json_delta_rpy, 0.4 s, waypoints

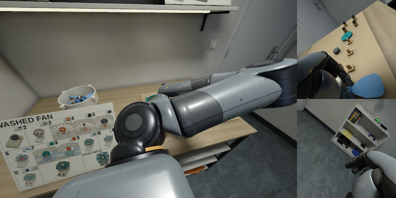R 436 -267 267, -1 0 -100, 100 1 -1, 96, tips 17 -13 122, 29 106 123, 6 107 125, -18 107 121. L 341 450 35, 8 2 -100, -94 -32 -8, 0, tips 17 -34 123, 24 -57 124, 6 -44 69, -13 -40 61. Base. Head 76 40. Camera 71 83 552, 19 75 -64, 97 -24 0

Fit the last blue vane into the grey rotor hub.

{"right": {"position": {"x": -0.1, "y": 0.0, "z": 0.0}, "thumb": {"thumb_x": -0.1, "thumb_y": 0.1, "thumb_z": 0.0}, "index": {"index_x": 0.0, "index_y": -0.1, "index_z": 0.0}, "ring": {"ring_x": 0.0, "ring_y": -0.1, "ring_z": 0.0}}, "left": {"position": {"x": -11.0, "y": 8.8, "z": 35.0}, "grip": 0.01, "thumb": {"thumb_x": 1.1, "thumb_y": -4.0, "thumb_z": -0.9}, "index": {"index_x": 0.0, "index_y": 5.4, "index_z": -1.9}, "middle": {"middle_x": 0.0, "middle_y": 0.0, "middle_z": -3.4}, "ring": {"ring_x": 0.0, "ring_y": -1.0, "ring_z": -2.4}}}
